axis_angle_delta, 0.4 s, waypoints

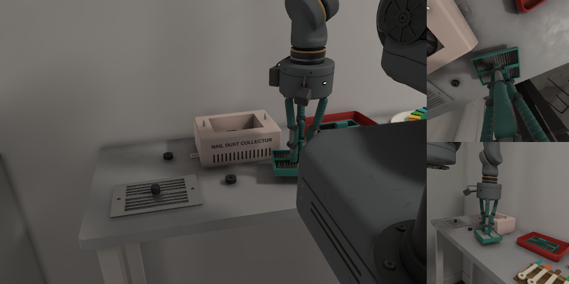R 444 58 54, 1 0 -100, 30 -95 0, 19. Camera -187 321 417, 89 -11 -44, -15 -99 -5

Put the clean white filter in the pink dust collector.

position: 0.2 0.2 6.8; rotation: -0.04 0.14 0.99 3.3; gripper: 1.3
